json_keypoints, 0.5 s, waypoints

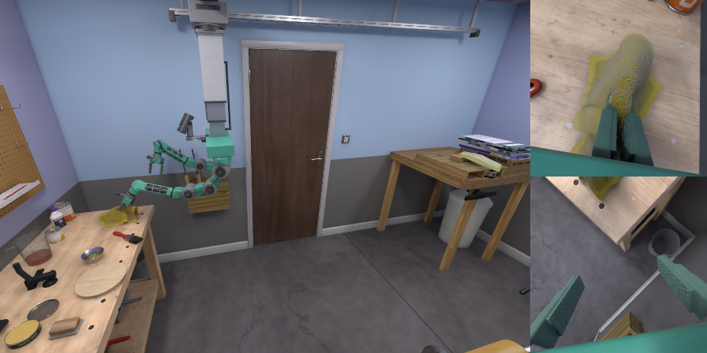R 540 -207 1239, 22 33 -92, 84 -54 1, 104. L 765 92 1084, 67 5 -74, 7 -100 0, 7. Base. Camera 69 1776 1989, -22 -89 -40, -97 24 0
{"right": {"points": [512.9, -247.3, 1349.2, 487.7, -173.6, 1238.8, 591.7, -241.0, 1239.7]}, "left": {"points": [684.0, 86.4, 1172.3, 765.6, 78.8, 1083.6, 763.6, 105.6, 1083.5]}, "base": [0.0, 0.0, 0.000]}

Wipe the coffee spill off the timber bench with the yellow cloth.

{"right": {"points": [512.8, -247.1, 1349.1, 487.6, -173.5, 1238.7, 591.7, -240.9, 1239.6]}, "left": {"points": [664.9, 145.1, 1283.1, 745.9, 148.0, 1193.6, 740.9, 173.0, 1193.6]}}
